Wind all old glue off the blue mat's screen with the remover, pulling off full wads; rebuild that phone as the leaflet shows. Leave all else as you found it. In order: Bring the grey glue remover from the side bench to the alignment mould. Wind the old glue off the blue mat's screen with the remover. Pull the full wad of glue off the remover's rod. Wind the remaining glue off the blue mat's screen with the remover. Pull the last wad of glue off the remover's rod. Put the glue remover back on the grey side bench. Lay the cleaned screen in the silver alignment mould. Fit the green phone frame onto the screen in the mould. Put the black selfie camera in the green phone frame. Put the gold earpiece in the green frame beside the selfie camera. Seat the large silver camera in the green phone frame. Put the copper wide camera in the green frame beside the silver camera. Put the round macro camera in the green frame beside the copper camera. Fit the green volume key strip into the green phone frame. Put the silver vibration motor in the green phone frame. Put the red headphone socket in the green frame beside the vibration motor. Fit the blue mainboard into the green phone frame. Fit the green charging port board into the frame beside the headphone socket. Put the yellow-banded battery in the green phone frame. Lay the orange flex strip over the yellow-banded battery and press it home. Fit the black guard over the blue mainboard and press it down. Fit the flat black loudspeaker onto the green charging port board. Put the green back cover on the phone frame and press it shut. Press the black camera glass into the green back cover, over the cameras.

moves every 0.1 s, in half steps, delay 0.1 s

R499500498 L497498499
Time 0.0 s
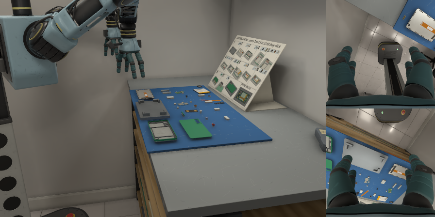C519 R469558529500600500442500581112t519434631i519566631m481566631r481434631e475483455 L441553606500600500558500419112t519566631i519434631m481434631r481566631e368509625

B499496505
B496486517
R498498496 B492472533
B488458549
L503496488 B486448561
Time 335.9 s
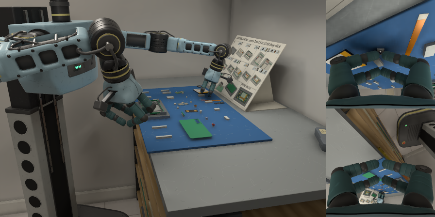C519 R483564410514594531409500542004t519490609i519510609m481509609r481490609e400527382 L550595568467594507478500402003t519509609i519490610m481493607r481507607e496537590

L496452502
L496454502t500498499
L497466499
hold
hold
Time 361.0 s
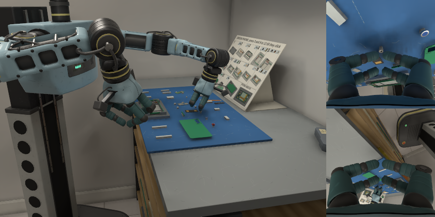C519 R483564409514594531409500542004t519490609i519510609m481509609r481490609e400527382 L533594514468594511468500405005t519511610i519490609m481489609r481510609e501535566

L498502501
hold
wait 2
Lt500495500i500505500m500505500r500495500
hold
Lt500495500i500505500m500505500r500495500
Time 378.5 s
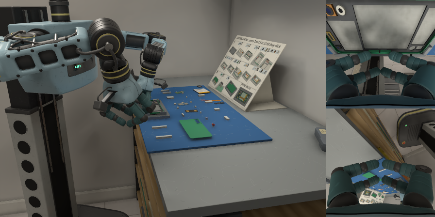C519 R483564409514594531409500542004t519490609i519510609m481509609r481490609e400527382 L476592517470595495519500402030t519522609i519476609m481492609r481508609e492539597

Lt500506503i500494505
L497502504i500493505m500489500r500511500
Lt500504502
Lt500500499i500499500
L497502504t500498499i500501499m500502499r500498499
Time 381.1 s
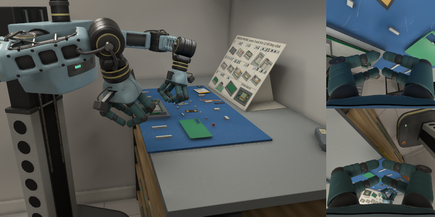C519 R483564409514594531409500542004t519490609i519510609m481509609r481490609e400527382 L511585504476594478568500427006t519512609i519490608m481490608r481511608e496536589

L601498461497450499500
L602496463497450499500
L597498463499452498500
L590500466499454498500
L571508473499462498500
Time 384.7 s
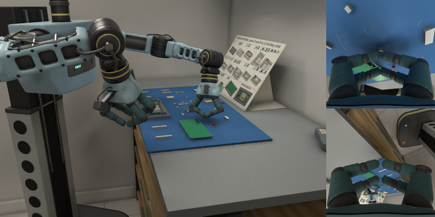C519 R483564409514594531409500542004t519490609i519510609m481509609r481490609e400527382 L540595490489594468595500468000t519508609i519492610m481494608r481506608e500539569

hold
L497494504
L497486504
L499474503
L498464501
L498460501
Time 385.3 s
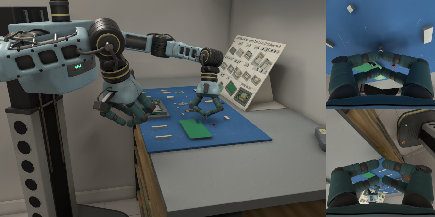C519 R483564409514594531409500542004t519490609i519510609m481509609r481490609e400527382 L540593490489594468595500468000t519508609i519492610m481494608r481506608e500538570

L496462502
L496472502
hold
L499494503
hold
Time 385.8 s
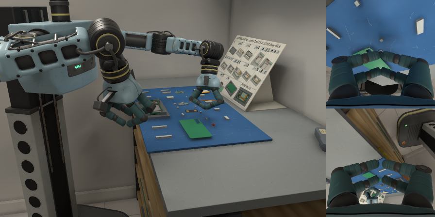C519 R483564409514594531409500542004t519490609i519510609m481509609r481490609e400527382 L540587490489594468595500468000t519508609i519492610m481494608r481506608e500536570

hold
hold
L476498505500492500500e499492521
L450498511500486500500e497492541
L414498519500476500500e492494568
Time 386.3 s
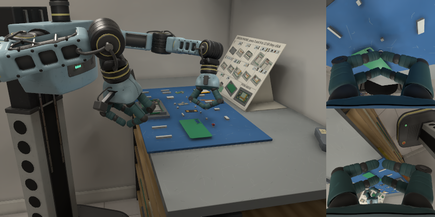C519 R483564409514594531409500542004t519490609i519510609m481509609r481490609e400527382 L538587490490594467595500469000t519508609i519492610m481494608r481506608e500535570

L388498524498470501500
L367498527499464503500
L359498529499462503500
L354498529499460503500
L354500529499460503500
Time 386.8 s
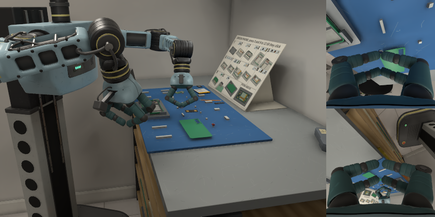C519 R483564409514594531409500542004t519490609i519510609m481509609r481490609e400527382 L515586494498594465600499492000t519508609i519492610m481494608r481506608e498534586

L358502527499462503500t500498499i500505495
L368506525500464504500
L398518519502472504500
L432528515501482502500
L464526508
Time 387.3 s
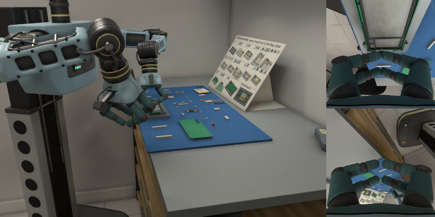C519 R483564409514594531409500542004t519490609i519510609m481509609r481490609e400527382 L490588499506594466599499517000t519509610i519493608m481494608r481506608e494535594

Lt500496498i500504498
L493506503501500502500
hold
hold
hold
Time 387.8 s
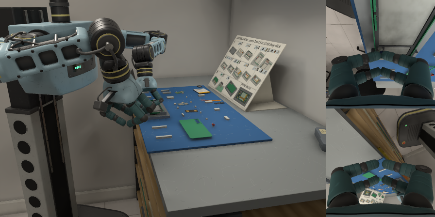C519 R483564409514594531409500542004t519490609i519510609m481509609r481490609e400527382 L487591500506594466598500519000t519509610i519493608m481494608r481506608e494536594

L498500501500498500500
L498502501500494500500
hold
Li500503498
hold
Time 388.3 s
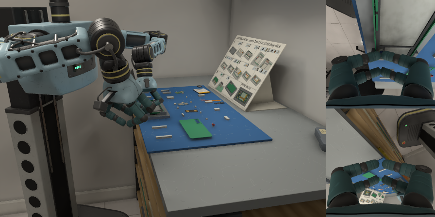C519 R483564409514594531409500542004t519490609i519510609m481509609r481490609e400527382 L487591500507594467598500522000t519509610i519492608m481494608r481506608e494537594

hold
hold
L499500503
hold
Lt500496496
hold
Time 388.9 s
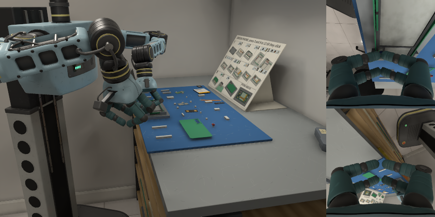C519 R483564409514594531409500542004t519490609i519510609m481509609r481490609e400527382 L487591500507594467598500522000t519508610i519492609m481494608r481506608e494537594

hold
Lt500499499i500502499m500501499r500499499
Lt500501501i500501499m500501500r500501500
Lt500503502i500499499m500498500r500502500
Lt500504501i500498499m500497500r500502500
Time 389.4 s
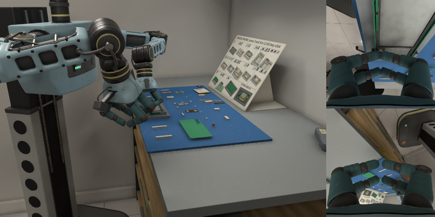C519 R483564409514594531409500542004t519490609i519510609m481509609r481490609e400527382 L487591500507594467598500522000t519508608i519491610m481494608r481507608e494537594

Li500498500m500497500r500502500
Lt500501499r500502500
hold
hold
L496494502m500499500
L496486502
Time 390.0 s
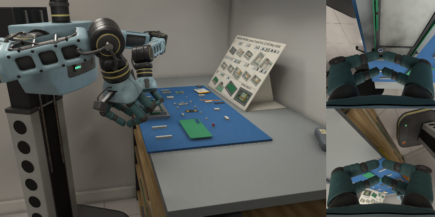C519 R483564409514594531409500542004t519490609i519510609m481509609r481490609e400527382 L487591500507594467598500522005t519511609i519490609m481490608r481510608e494537594

L496474502
L499462503
L499464503
L499474503
hold
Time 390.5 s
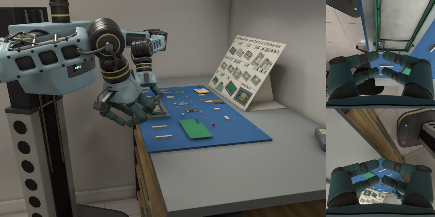C519 R483564409514594531409500542004t519490609i519510609m481509609r481490609e400527382 L487585500507594467598500522005t519511609i519490609m481490609r481510608e495535594

hold
hold
hold
L519500493499498498500e503496492
L543500484499494498500e507494486
L577500470499490498500e511496473
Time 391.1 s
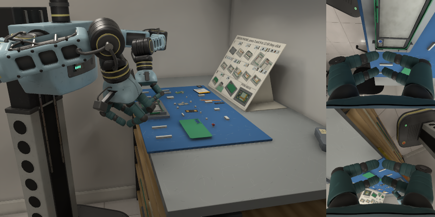C519 R483564409514594531409500542004t519490609i519510609m481509609r481490609e400527382 L488585499508594467597500522005t519511609i519490609m481490609r481510608e495534594

L601500461500486500500e515496466
L618498455500484500500
L625496452500484500500
L629496450499484498500
L631496449497482499500
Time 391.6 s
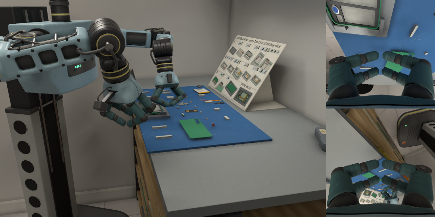C519 R483564409514594531409500542004t519490609i519510609m481509609r481490609e400527382 L510585491510594468595501531005t519511609i519490609m481490609r481510608e498533586

L633498448496482497500
L631498449498482496500
L627498451498484496500
L618500455498484496500
L594508465498486496500
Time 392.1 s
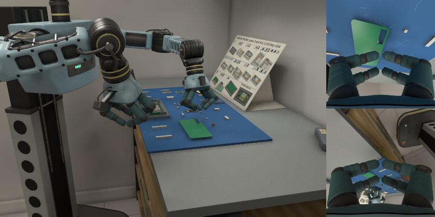C519 R483564409514594531409500542004t519490609i519510609m481509609r481490609e400527382 L537585480513594469591501542005t519511609i519489609m481490609r481510608e501533570

L566514476
L538514487
hold
L504502500499498498500
L499500503
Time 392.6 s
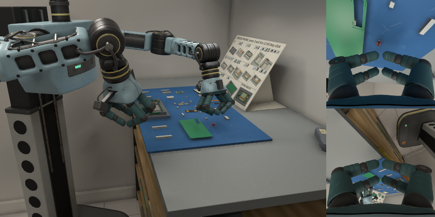C519 R483564409514594531409500542004t519490609i519510609m481509609r481490609e400527382 L548587475516594470589500546005t519511609i519489609m481490609r481510608e500534558

hold
hold
L498502501500506500500
L495506498500512500500
L493510494499522498500
L492514493499528498500
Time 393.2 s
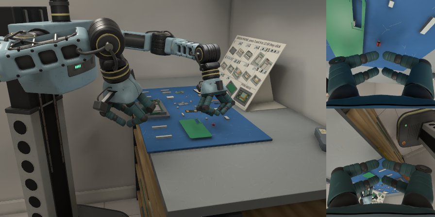C519 R483564409514594531409500542004t519490609i519510609m481509609r481490609e400527382 L548588475515594469590500543005t519511609i519489609m481490609r481510608e500534558

L491516491499532498500
L491516491500532500500
L492518493500528500500
L493520494500520500500
L495522498500512500500
